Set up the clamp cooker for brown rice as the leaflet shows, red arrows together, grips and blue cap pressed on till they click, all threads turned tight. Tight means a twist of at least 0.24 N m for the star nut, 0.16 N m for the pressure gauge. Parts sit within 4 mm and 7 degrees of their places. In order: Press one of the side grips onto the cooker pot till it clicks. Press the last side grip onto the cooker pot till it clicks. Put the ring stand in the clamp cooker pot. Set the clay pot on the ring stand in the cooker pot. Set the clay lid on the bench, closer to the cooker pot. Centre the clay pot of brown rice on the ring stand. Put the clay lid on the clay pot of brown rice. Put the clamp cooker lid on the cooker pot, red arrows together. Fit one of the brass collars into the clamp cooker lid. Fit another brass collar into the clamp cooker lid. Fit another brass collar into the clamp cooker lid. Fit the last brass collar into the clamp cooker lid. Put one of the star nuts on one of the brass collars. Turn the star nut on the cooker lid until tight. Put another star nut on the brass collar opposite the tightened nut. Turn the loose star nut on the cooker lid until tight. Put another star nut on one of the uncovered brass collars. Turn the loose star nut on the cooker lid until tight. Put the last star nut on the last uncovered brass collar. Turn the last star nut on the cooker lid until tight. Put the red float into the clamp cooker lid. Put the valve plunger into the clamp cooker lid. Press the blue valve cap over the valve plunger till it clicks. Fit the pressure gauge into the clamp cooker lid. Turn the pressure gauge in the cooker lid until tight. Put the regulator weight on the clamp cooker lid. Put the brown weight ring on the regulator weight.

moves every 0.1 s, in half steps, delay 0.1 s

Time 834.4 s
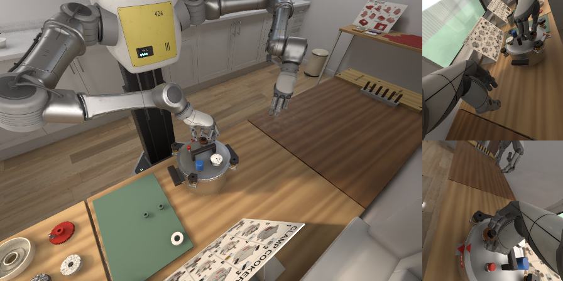C545 R492629384500600500600500507032t514526634i526575635m507574635r489546560e390560341 L564613411500600500530500595032t515473635i526426636m507425636r489457571e573536519

Rt500512497
Rt500509498i499496499m500496499
Rt500503500i500499500m500498500
Rt500499500i500501500m500501500
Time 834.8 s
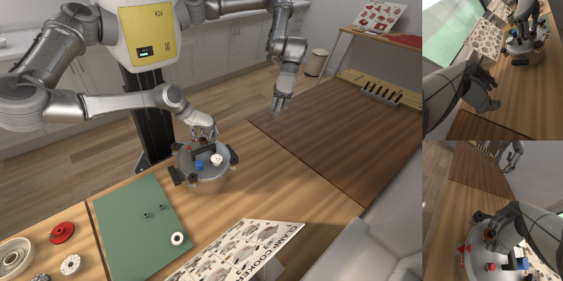C545 R492629384500600500600500507033t514526634i526575635m507575635r489546560e390560341 L564613411500600500530500595032t515473635i526426636m507425636r489457571e573536519

R497496501
Ri500501500m500501500
Rt500499500i500501500m500501500
Rt500497500i500503500m500503500
Rt499494500i500505500m500506500r500499503
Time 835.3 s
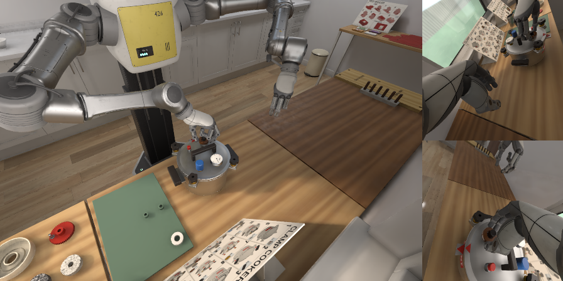C545 R492629384500600500600500507036t514524634i526577635m507576636r489546560e390560341 L564613411500600500530500595032t515473635i526426636m507425636r489457571e573536519

Rt499496500r500499506
Rr500499506
R497496501r500499506
R497478501r500499505
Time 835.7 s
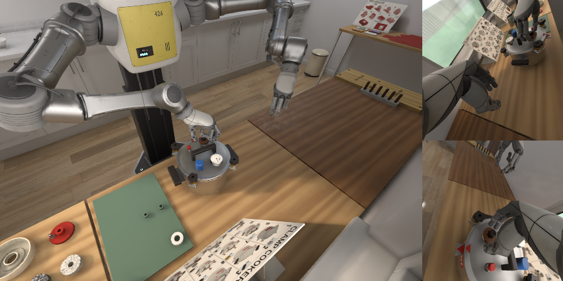C545 R492629384500600500600500507046t513519634i526582635m507582636r489545566e390560341 L564613411500600500530500595032t515473635i526426636m507425636r489457571e573536519

R495458497i499501500r500498504
R479444480t499496500i499505500m500504500
R461444459t499494500i500507500m500507500
R442458435r500500501e427432497
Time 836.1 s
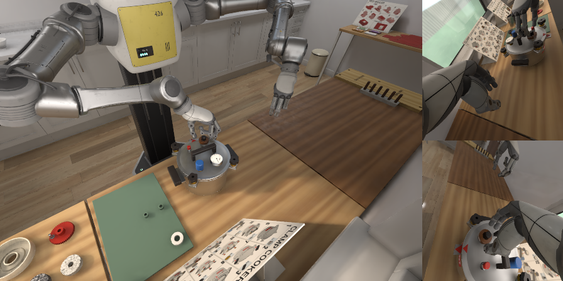C545 R490621381500600500600500507051t513517634i525584635m507584636r489543571e384551340 L564614411500600500530500595032t515473635i526426636m507425636r489457571e573536519

R427476420
R422488413
R421492415499502502500
R423490414
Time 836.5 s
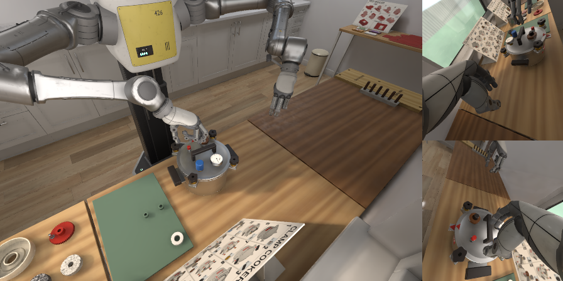C545 R475616365501600500600499507059t512513634i526589635m507589636r489543571e365539342 L564613411500600500530500595032t515473635i526426636m507425636r489457571e573536519

R423490414
R422490416e444448525
R424490417
R422490416500502500500
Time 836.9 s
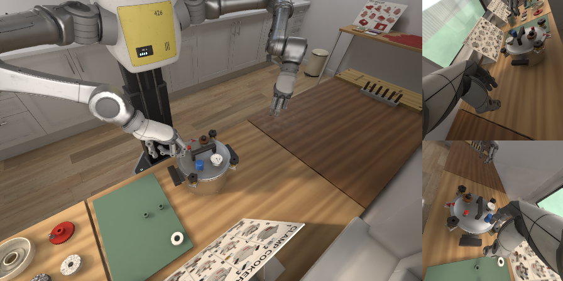C545 R459614347500600500600500506059t512513634i526589635m507589636r489543571e351529347 L564613411500600500530500595032t515473635i526426636m507425636r489457571e573536519

R422490416
R424490417
R426490418
R428490419
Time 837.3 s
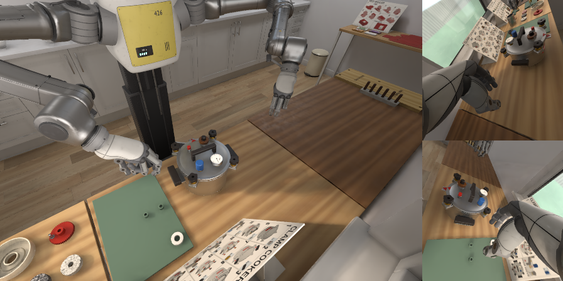C545 R446613331501600500600499505059t512513634i526589635m507589636r489543571e344525351 L564613411500600500530500595032t515473635i526426636m507425636r489457571e573536519

R431492425
R449502446
R469512468
R487510486e510502494
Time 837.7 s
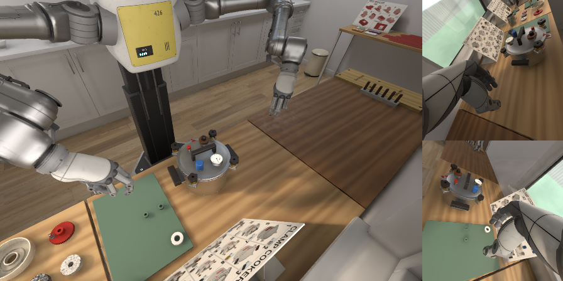C545 R431612315501600500600499505059t512513634i526589635m507589636r489543571e338526354 L564613411500600500530500595032t515473635i526426636m507425636r489457571e573536519

R496502498499502502500
R501498503
hold
hold
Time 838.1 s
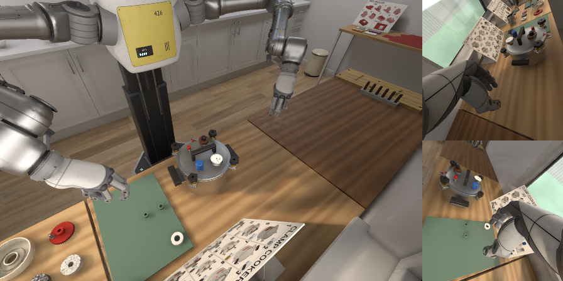C545 R431614314500600500600500504059t512513634i526589635m507589636r489543571e339526354 L564613411500600500530500595032t515473635i526426636m507425636r489457571e573536519

hold
hold
R500498504
hold
hold
